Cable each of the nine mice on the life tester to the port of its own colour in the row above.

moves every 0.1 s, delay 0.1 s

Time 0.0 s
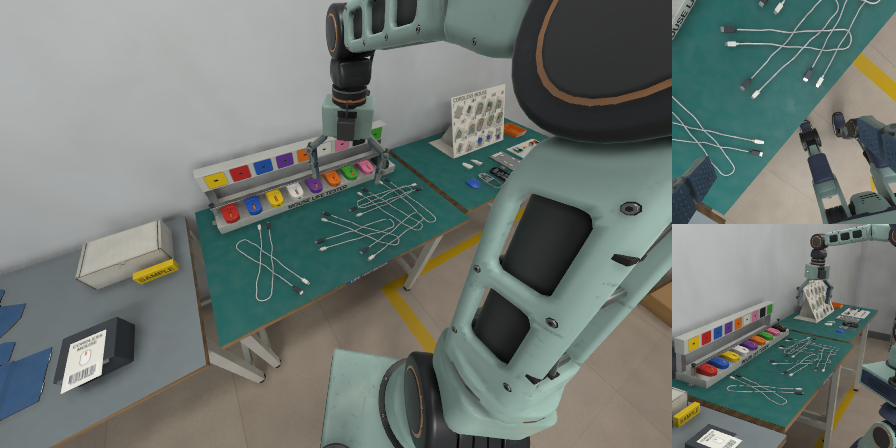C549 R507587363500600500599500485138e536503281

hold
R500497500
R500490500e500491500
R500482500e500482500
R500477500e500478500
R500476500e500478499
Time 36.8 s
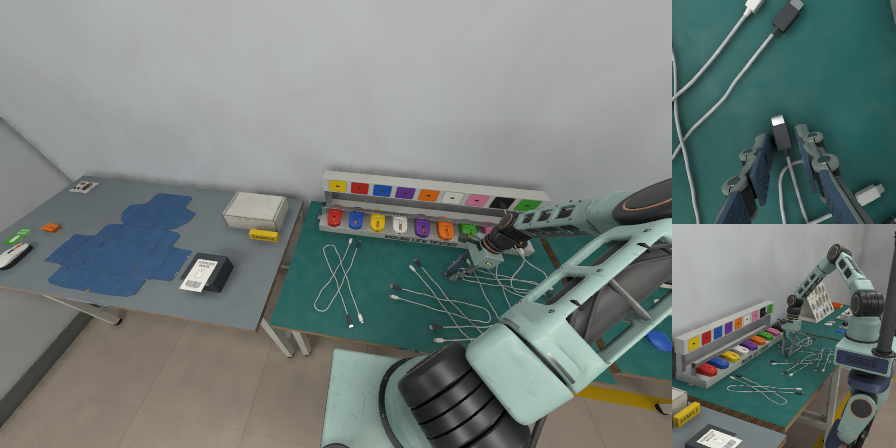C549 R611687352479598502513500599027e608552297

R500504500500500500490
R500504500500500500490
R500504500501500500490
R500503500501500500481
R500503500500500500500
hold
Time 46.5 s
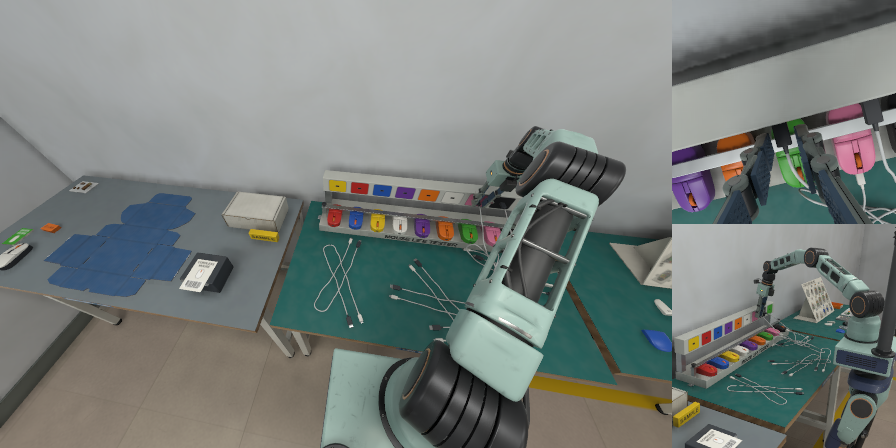C549 R638646404503598521599500484026e588554320

R492480484500498500500
R485484473500496500500
R478493462500495500500
R472501456500493500500
R468505454499492500500
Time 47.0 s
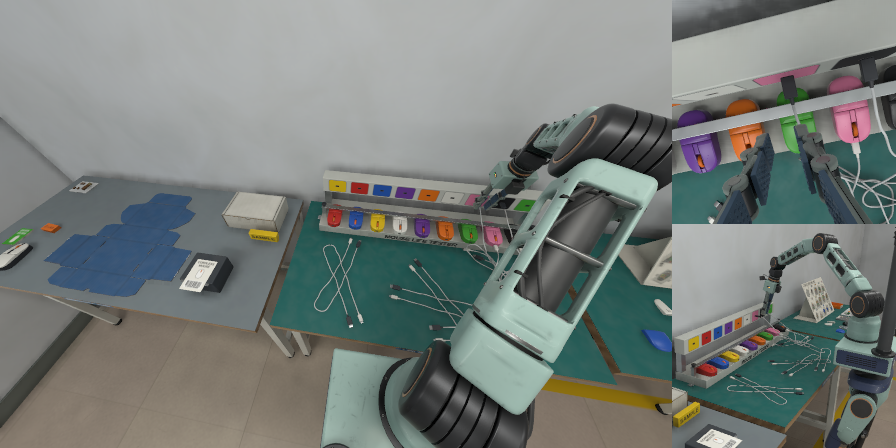C549 R629640388502598522600500491026e583533308

R466509457499491500500
R463517462498489501500
R460524469498488501500
R457532477498487501500
R456536484498487500500
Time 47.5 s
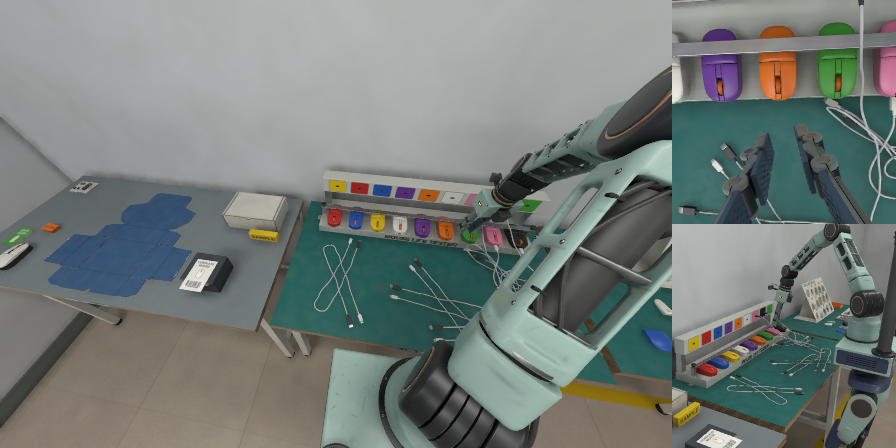C549 R608650370498598520599499512026e579523299

R456540490498487500500
R458541492498486500500
R463538494499488500500
R469535494499490500500
R477531494499492500500
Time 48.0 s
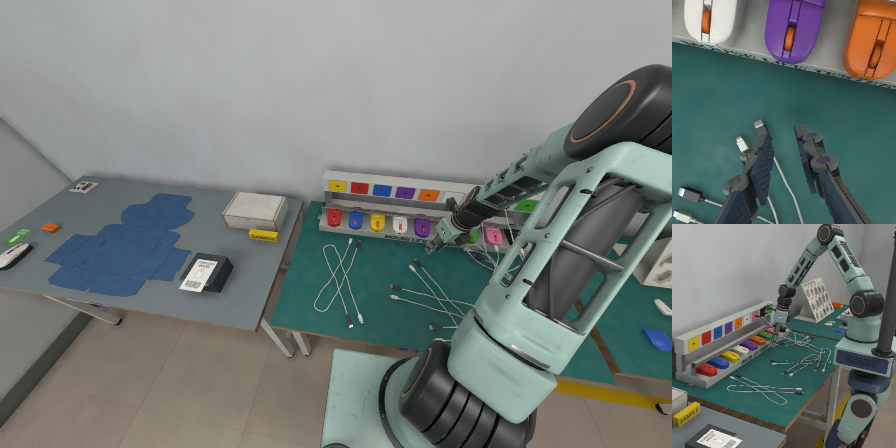C549 R587671366494598517594499534026e578529308

R484527494499494500500
R491520496500496501500
R496512498
R499506499500499500500
hold
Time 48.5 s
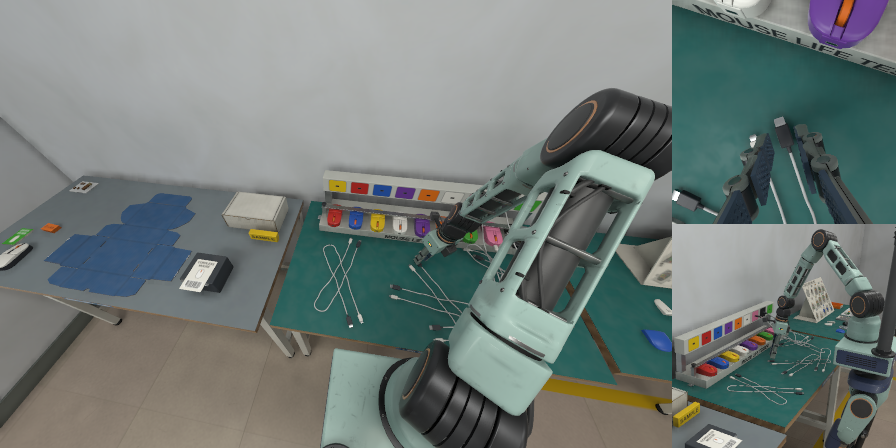C549 R582681364493598516591500541026e580535312

hold
hold
R500503499500498500500
R501507499500495500500
R501511499500495500500
R501513499500497500500
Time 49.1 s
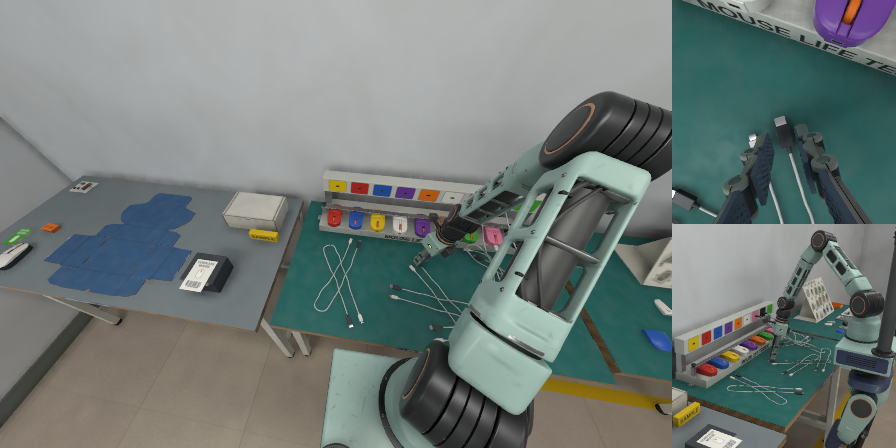C549 R582684363492599515589500546026e581537313

R500512499
R500510499
hold
R500504500500500500490
R500504500500500500490
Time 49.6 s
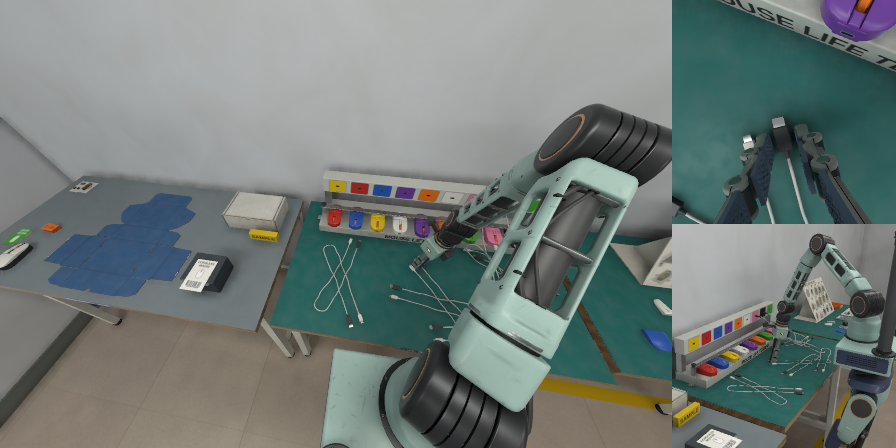C549 R583687363492599515588500547026e582539315

R500504500500500500490
R500503499500500501492
R500503499500500501492
R500503500500500500492
hold
